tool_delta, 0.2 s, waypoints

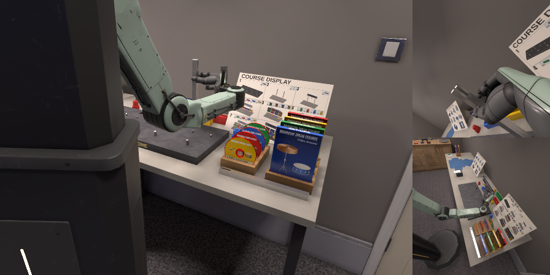R -26 234 1140, -88 0 48, 48 -1 88, 14, tips 19 35 148, 29 68 150, 8 68 149, -14 52 67. Base. Camera 485, 2 41 91, 100 -4 0

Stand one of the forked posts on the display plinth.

R496500500500500500486t503532489i498483493m499485492r500500500
